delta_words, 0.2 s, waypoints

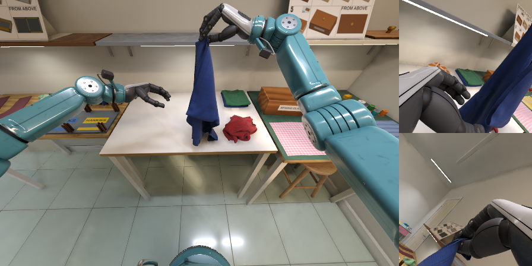R 12 90 492, -83 53 19, -51 -85 12, 0, tips 12 42 125, 22 49 125, 2 51 126. L -135 279 444, 89 43 -16, -15 -5 -99, 48, tips 15 -15 124, 21 -78 125, 4 -78 126. Base. Head -1 46. Camera 1340, 0 72 70, 100 0 0

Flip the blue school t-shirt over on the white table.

R right 0 tipaway 0 open 1t506533484i497480489m503489493 L right 23 down 10 away 4 tipnear 3 cw 3 close 11t500494499i500504499m500502499 B500500500
